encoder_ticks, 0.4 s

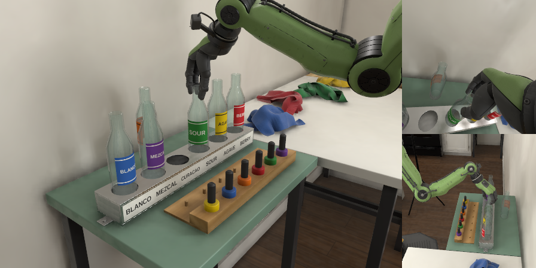R joints 20 24 98 -88 51, 568 -357 1020, 11 8 -99, 64 -77 1, 34, tips 15 22 124, 21 70 125, 4 71 125, -13 71 121. Torso joints 844. Base. Camera 330 396 1237, 27 -88 -38, -96 -29 -1
2274,2319,3164,1049,2625,34,15,22,124,21,70,125,4,71,125,-13,71,121,844,0,0,2048

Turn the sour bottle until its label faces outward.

2233,2334,3197,1080,2810,33,15,22,124,21,71,125,4,72,125,-13,72,121,844,0,0,2048
